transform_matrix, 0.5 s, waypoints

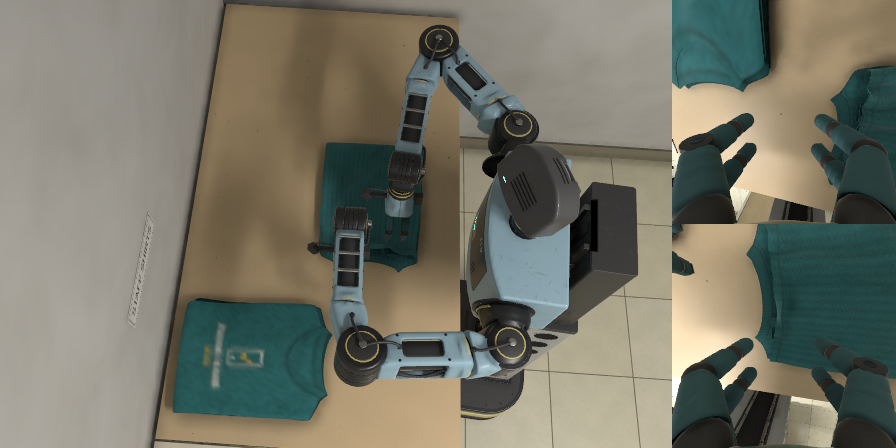R 292 -101 117, -2 19 -98, 8 -98 -20, 63, tips 18 -39 131, 19 39 131, -19 39 131, -19 -39 131. L 393 54 117, -1 23 -97, 8 -97 -23, 62, tips 19 39 131, 19 -39 131, -19 -39 131, -19 39 131. Base. Camera 362 558 1651, 5 -38 -92, -99 -15 1
right matrix: 0.997 0.079 -0.017 0.292 0.081 -0.978 0.194 -0.101 -0.001 -0.195 -0.981 0.117; gripper: 0.063; thumb: 0.018 -0.039 0.131; index: 0.019 0.039 0.131; middle: -0.019 0.039 0.131; ring: -0.019 -0.039 0.131
left matrix: 0.997 0.077 -0.014 0.393 0.078 -0.971 0.228 0.054 0.004 -0.228 -0.974 0.117; gripper: 0.062; thumb: 0.019 0.039 0.131; index: 0.019 -0.039 0.131; middle: -0.019 -0.039 0.131; ring: -0.019 0.039 0.131
base: 0.000 0.000 0.000

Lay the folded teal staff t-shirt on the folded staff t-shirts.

right matrix: 0.997 0.079 -0.007 0.365 0.079 -0.994 0.069 -0.144 -0.001 -0.069 -0.998 0.120; middle: -0.019 0.040 0.131
left matrix: 0.997 0.077 -0.012 0.329 0.078 -0.988 0.135 0.061 -0.002 -0.136 -0.991 0.121; thumb: 0.019 0.040 0.131
